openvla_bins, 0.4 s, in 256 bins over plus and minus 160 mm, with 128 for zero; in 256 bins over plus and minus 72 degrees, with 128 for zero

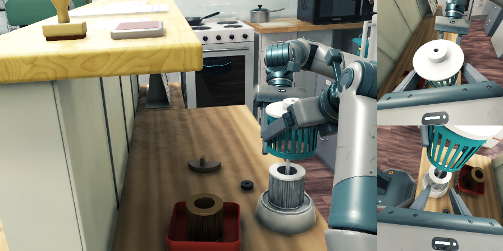R 227 63 956, -7 96 -27, -100 -8 -3, 58. L 225 12 840, -21 28 94, 95 -15 26, 106. Camera 562, -5 -93 -36

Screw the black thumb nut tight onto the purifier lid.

113 137 146 142 104 124 115 130 161 150 128 128 128 201
